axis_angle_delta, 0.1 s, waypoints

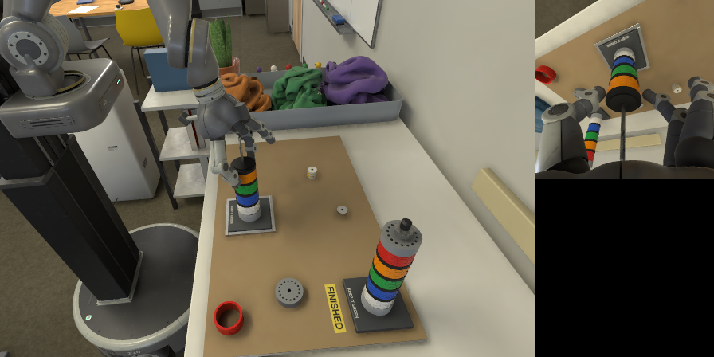R 493 -218 183, 24 -11 -96, 45 89 1, 64, tips 0 -45 176, 30 108 169, 0 42 178, -30 108 169. Base. Camera 520 -766 626, 4 75 -67, 99 -10 -5

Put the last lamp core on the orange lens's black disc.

position: 0.0 0.0 0.1; rotation: 0.87 -0.47 0.13 0.2; gripper: 6.6; thumb: 0.0 -0.1 0.0; index: 0.0 1.1 -0.8; middle: 0.0 0.1 0.0; ring: 0.0 1.0 -0.7
base: -0.1 0.0 0.0
